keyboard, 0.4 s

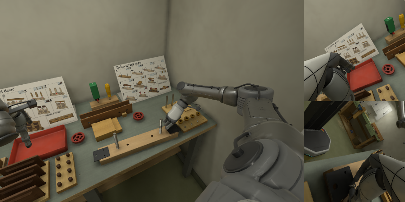R 100 670 600, -33 94 13, -57 -8 -82, 8, tips 17 34 122, 18 70 124, 7 48 74, -11 45 65. L -443 416 346, 0 100 0, 63 0 -78, 104, tips 9 10 133, 25 -112 135, 7 -113 135, -11 -113 131. Base. Head -39 38. Camera 1521, 0 62 78, 100 0 0

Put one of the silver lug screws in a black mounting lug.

R> d1 w1 x1 middle 0 0 2 ring 0 -1 4
